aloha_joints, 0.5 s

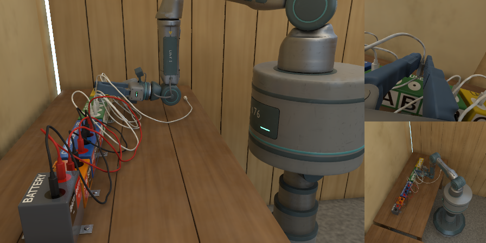R joints 45 73 106 141 99 1, 591 -340 905, 98 -10 16, -10 -99 -1, 11. Torso joints 229. Base. Camera 670 762 1160, -31 -89 -34, -95 33 0
[0.782, 1.272, 1.854, 2.462, 1.723, 0.016, 0.12, 0.229, 0.000, 0.000, 0.000]

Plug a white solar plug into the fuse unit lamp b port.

[0.778, 1.271, 1.859, 2.465, 1.727, 0.013, 0.00, 0.229, 0.000, 0.000, 0.000]
